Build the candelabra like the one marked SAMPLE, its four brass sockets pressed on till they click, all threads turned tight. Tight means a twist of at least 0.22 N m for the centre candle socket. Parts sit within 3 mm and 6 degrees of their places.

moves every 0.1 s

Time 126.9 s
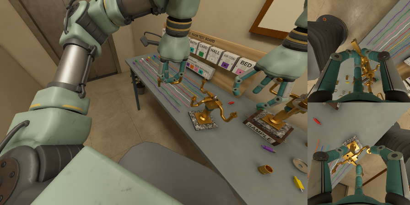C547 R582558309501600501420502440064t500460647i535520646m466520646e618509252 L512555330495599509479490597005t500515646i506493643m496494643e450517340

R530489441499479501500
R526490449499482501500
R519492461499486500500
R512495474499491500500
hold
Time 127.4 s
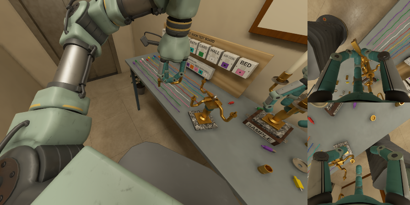C547 R591555292500600501434501424064t500460647i535520646m466520646e626509234 L512555330495599509479490597005t500515646i506493643m496494643e450517341

hold
hold
hold
hold
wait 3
R498498500
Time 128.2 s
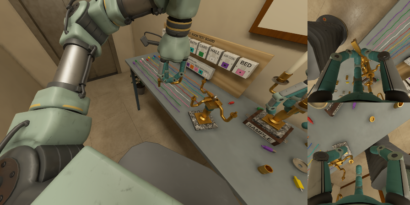C547 R591555291500600500435500424064t500460647i535520646m466520646e627510232 L512555330495599509479490597005t500515646i506493643m496494643e450517341

hold
hold
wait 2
Rt500498501i502501501m498501501
Rt500488503i510506503m489506503
Rt500475503i523513503m476513503
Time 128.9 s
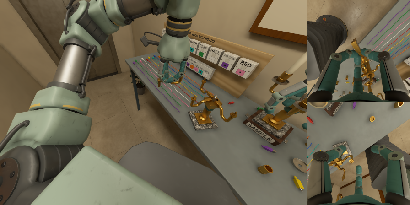C547 R591555291500600500435500424076t500453649i540523648m460523649e627509233 L512555330495599509479490597005t500515646i506493643m496494643e450517341

Rt500464500i531518500m469518500
Ri527516497m473515497
Rt500481497
Rt500492498i507504498m493504498
Li484513486
